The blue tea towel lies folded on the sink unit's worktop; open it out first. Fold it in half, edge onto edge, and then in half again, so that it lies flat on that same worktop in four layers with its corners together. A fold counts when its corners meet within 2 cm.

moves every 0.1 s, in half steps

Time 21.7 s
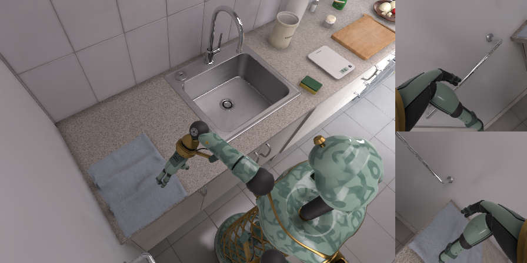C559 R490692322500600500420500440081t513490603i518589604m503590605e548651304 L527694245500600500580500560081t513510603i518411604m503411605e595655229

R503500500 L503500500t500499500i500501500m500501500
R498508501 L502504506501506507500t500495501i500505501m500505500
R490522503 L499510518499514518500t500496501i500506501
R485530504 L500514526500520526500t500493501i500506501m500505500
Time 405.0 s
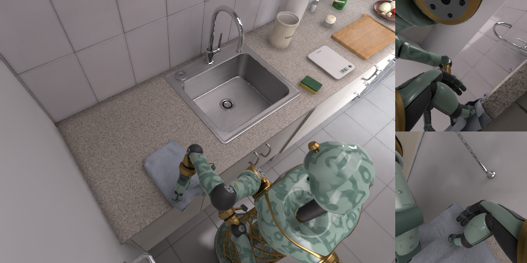C559 R497736321500600500448500414030t513519605i518561605m503561605e527672299 L521732330447544572526590464035t513489605i518442605m503441605e567737238

R503502500 L515500483500506500500t500493500
L514500482500506500500t500492500
L514500482500506500500
R503504500t500499500 L515500483500506500500
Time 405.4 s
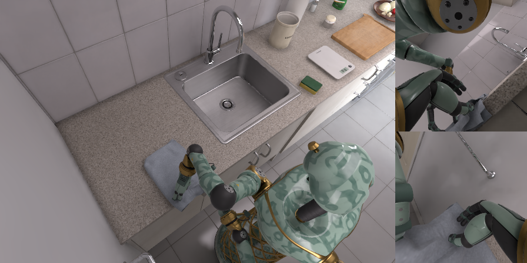C559 R497736321500600500448500414030t512519605i517562605m503561605e527672299 L524732326450545574525589463027t513481605i518442605m503441605e569737234

L515502483500506500500
Ri501500501 L512502486
hold
Rm500500501
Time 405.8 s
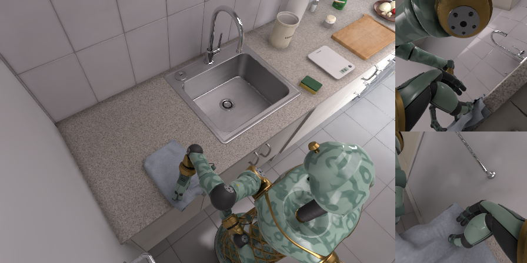C559 R497736321500600499448500415030t513518604i518561606m503561605e527672299 L526733324452545575524589463027t513481605i518442605m503441605e571738231

Ri501500500
hold
R503496500i500500499
R503492500m500501500
R504486502
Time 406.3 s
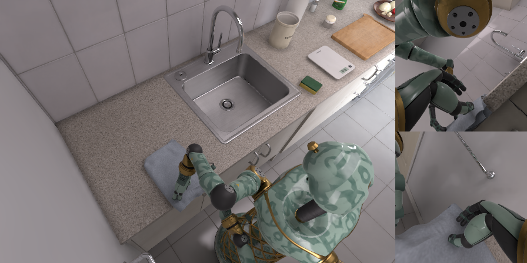C559 R496735322501600500448500414030t513518605i518561605m504561606e527672299 L525733324452545575524589463027t513481605i518442605m503441605e571738231

R504476502m500500499
R504478502
hold
R503498500
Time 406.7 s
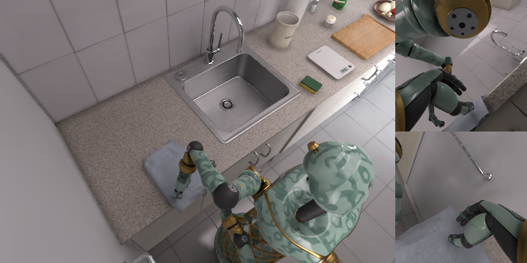C559 R497732322501600500448500414030t513518605i518561605m504561605e529670299 L525733324452545575524589463027t513481605i518442605m503441605e571738231

hold
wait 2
R498496517500504500500t500495500i500504500m500504500
R491490535501506502500t500487500i500513500m500513500
R489490541501508502500t500479500i500520500m500520500
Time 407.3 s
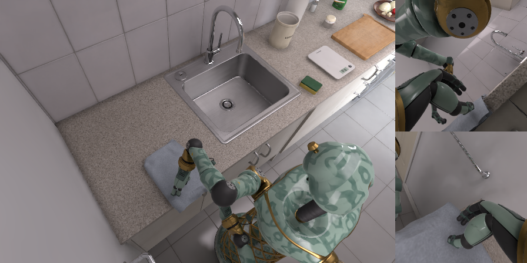C559 R495731326500600500446500416038t513514605i518565605m503565605e527670302 L525733324452545575524589463027t513481605i518442605m503441605e571738231

R491490540500508500500t500476499i500522500m500524500
R492490539500508500500
R492488539501508502500t500490498i500509498
R491490537501508502500
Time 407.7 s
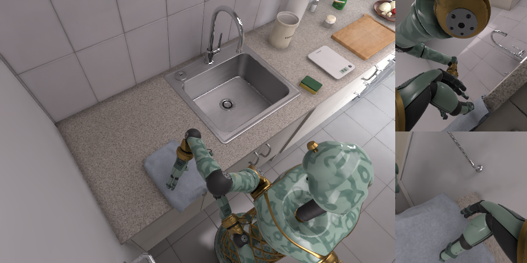C559 R493728335500600500441500419081t512491604i518588605m503588605e524669309 L525733324452545575524589462027t513481605i518442605m503441605e571738231

R490494536501508502500
R489498534501508502500m500501500
R490500533500508500500i500503499
R491504530500508500500
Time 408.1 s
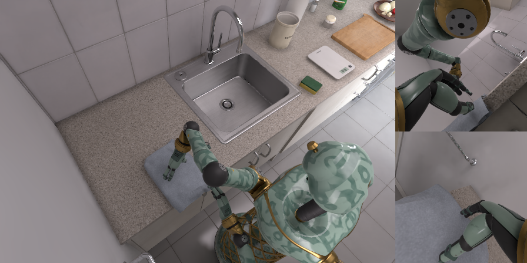C559 R490728342500600500436500423081t512489603i518586605m503589605e521669315 L525733324452545575524589463027t513481605i518442605m503441605e571738231

R489506529501508502500
R489506529501508502500
R491506527500508500500
R491506525500508500500
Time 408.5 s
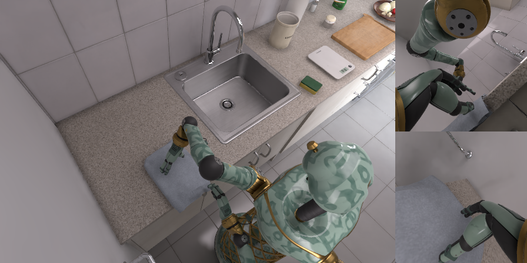C559 R487729349500600500432500427081t512489603i518588605m503590605e519670320 L525733324452545575524589463027t513481605i518442605m503441605e571738231

R493508521501508502500
R495510516
R497510510500502500500
R499512506
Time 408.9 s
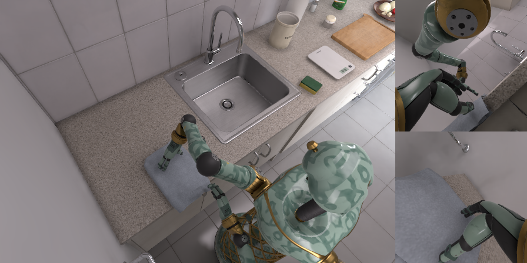C559 R485731353500600500429500430081t512489603i518588605m503590605e517672323 L525733324452545575524589463027t513481605i518442605m503441605e571738231

R501514504
R501514502
R501512502
hold
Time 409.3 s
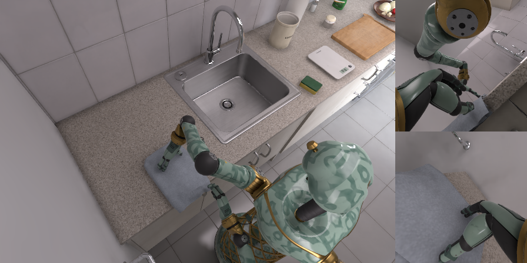C559 R484735353500600500429500430081t512489603i518588605m503590605e516673325 L525733324452545575524589463027t513481605i518442605m503441605e571738231

R503502500
hold
hold
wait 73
R503502500
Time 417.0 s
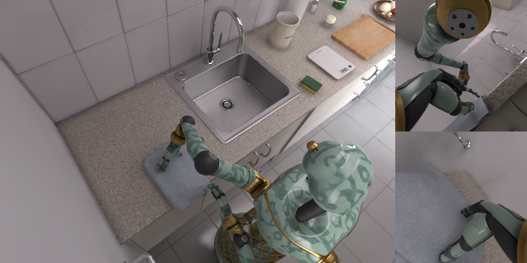C559 R484735354500600500429500430081t512489603i518588605m503590605e516673325 L525733324452545575524589463027t513481605i518442605m503441605e571738231

R503508500
R504508499
R504506499
R504504499
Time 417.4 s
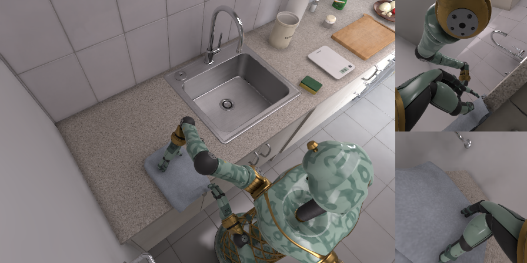C559 R484736354500600500429500430081t512490603i518588605m503590605e515674325 L526733324452545575524589463027t513481605i518442605m503441605e571738231

R502504499
R501504502
R498504504t501500500
R496504508
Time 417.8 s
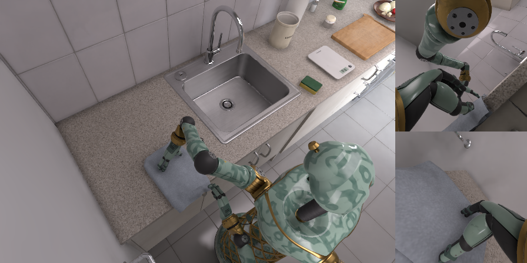C559 R484736354499600500429499430081t513489603i518588605m504590605e515674326 L526733324452545575524590463027t513481605i518442605m503441605e571738231

R494504512
R491504515m499499501
R491504517
R492504516t499500500m499498501
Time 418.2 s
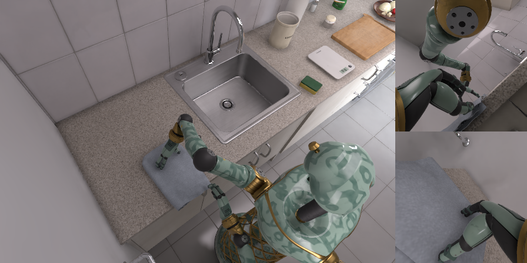C559 R482736357499600499429499429081t514490603i518588605m504591605e514675329 L526733324452545575524589463027t513481605i518442605m503441605e571738231

R491504515
R493504513
R496506511t499500499
Rm498497501
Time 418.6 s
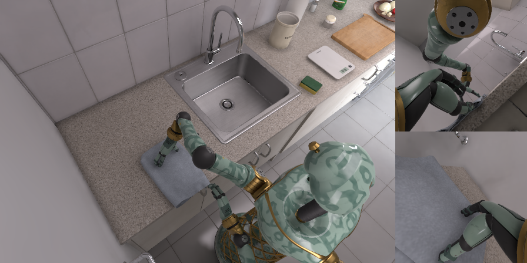C559 R480737359499600499429499429081t513490603i518588605m504591605e513676331 L526733324452545575524590463027t513481605i518442605m503441605e571738231

R501504504
Rt499501500
Rt499503501
Rt499504501m498496500
Rt500505501
Rm499496501
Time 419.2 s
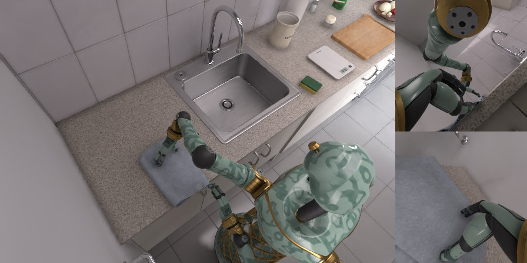C559 R480737359499600499429499429081t513492603i518588605m503590605e513676332 L526733324452545575524589463027t513481605i518442605m503441605e571738231

hold
Rt500502500
R503506500
Rm500496501
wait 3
Rt501501501
hold
Rt501502501
hold
Rt501501500
hold
Rm501496501
hold
hold
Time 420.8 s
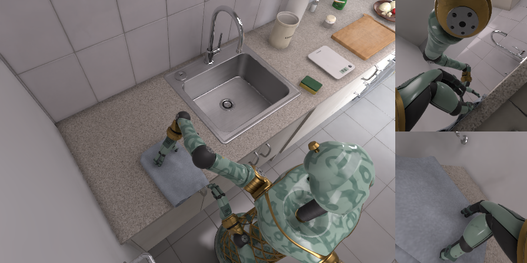C559 R480736359499600500429499429081t513493603i518588605m503590605e513676332 L526733324452545575524589463027t513481605i518442605m503441605e571738231

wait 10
Rm500497502
hold
hold
hold
R503506500m500496501
hold
hold
